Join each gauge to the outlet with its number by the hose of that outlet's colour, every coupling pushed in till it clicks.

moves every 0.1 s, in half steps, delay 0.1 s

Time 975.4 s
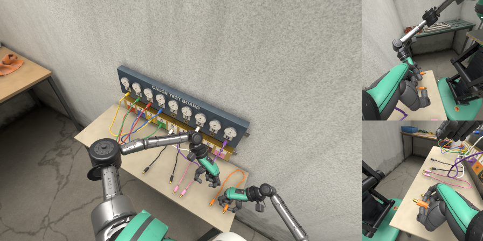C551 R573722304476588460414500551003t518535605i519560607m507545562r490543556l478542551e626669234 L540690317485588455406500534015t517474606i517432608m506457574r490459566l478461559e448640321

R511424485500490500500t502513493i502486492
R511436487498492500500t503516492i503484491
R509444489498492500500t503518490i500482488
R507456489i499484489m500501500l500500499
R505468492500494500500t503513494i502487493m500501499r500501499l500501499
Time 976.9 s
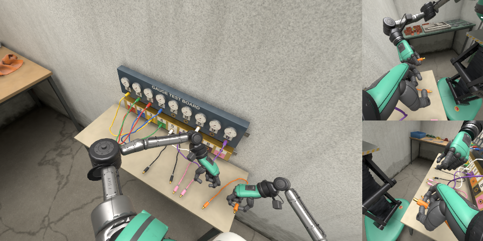C551 R576704300480588458410500544002t519536604i518559606m507546562r490543555l478542551e632662233 L540690317485588455406500534015t517474606i517432608m506457574r490459566l478461559e448640321

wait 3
Rt502521488i505480487
hold
Rt502520489
hold
Rt501519489i504481487
hold
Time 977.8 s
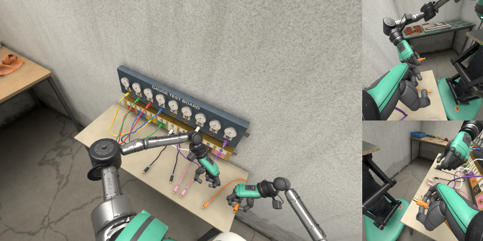C551 R576704300480588458410500544002t520536605i518559607m507546562r490543555l478542551e632662233 L540690317484588455406500534015t517474606i517432608m506457574r490459566l478461559e448640321

hold
Rt502520488i504480486
hold
hold
hold
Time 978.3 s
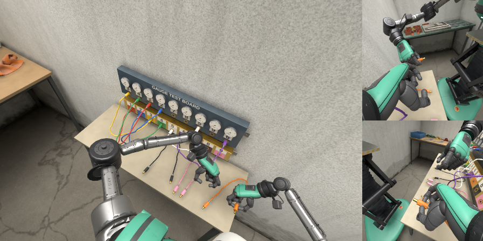C551 R576704300480588458410500544002t519536605i519559607m507546562r490543555l478542551e632663233 L540690317485588455406500534015t517474606i517432608m506457574r490459566l478461559e448640321

hold
hold
hold
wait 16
Rt502519489i504480487
hold
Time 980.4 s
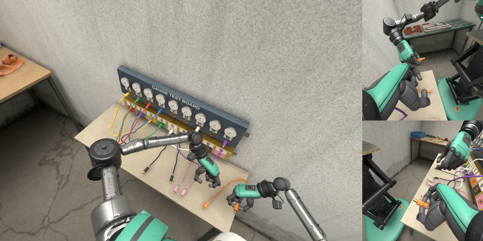C551 R576704300480588458410500544002t519536605i519559607m507546562r490543555l478542551e632663233 L540690317484588455406500534015t517474606i517432608m506457574r490459566l478461559e448640321

hold
hold
hold
hold
hold
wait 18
